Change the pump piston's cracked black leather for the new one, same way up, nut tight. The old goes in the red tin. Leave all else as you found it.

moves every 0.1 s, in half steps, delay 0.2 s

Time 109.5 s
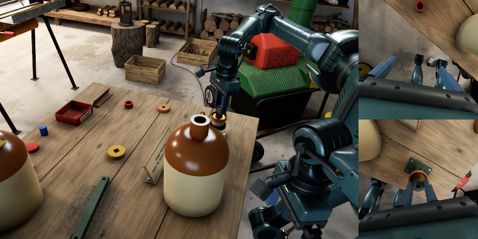C536 R541632442500600499455501589029e582573505 L554620324500600500489500599110e591576259

hold
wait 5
R502500500500506502510
R502500500500518502508
R500500500502552500500
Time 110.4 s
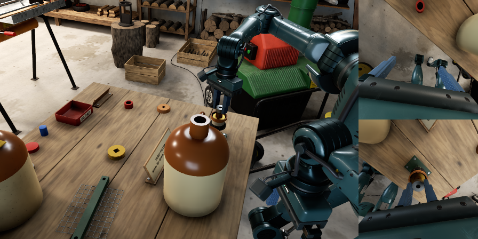C536 R541632442500600499438501578029e582573505 L554620324500600500489500599110e591576259

R498500500500586500500e497494497
R500500500500604500500
R500498500500608502500
R500500500500608500500
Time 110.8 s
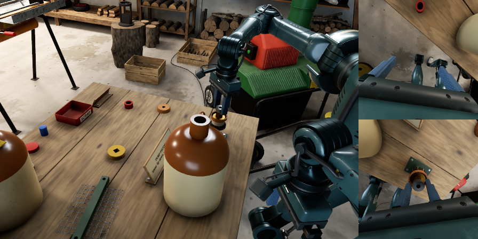C536 R541632442500600500468500595037e582573505 L554620324500600500489500599110e591576259

R500500500498610500500e500498498
R500500500498610500500
R500500500500608502500
R500502500500610502500
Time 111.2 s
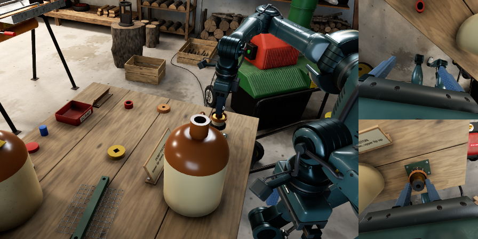C536 R541632442500600500543500590037e582573505 L554620324500600500489500599110e591576259

R500500500500610500500e500496500
R500500500498608500500
R500498500498610500500
R500500500500608500500e500496500
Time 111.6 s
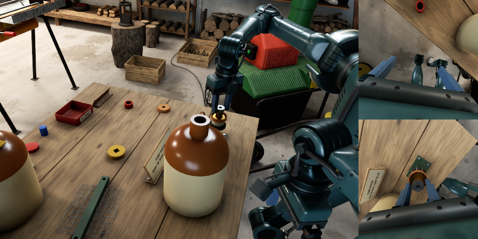C536 R541632442500600500594500534037e581573505 L554620324500600500489500599110e591576259

R500500500500608500500
R500500500500608502500
R500500500500610502500
R500500500500610500500e500494500
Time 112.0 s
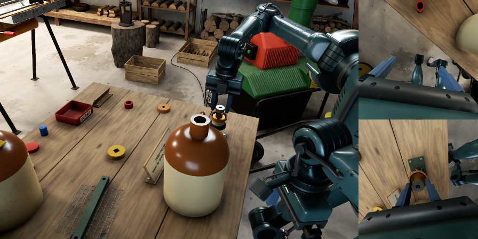C536 R541632442500600500591500458037e581572505 L554620324500600500489500599110e591576259

R500500500498610500500
R500500500500608502500
R500500500500610500500
R500500500500608500500e500494500
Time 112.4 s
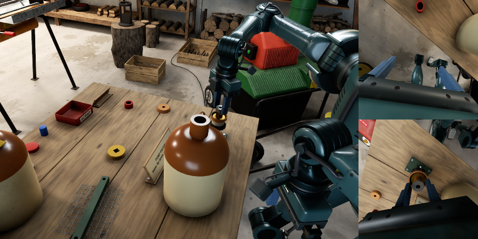C536 R541632442500600500535500406037e582572505 L554620324500600500489500599110e591576259

R500500500498608500500
R500500500500608502500
R500500500500608500500
R500500500500608500500e500496500
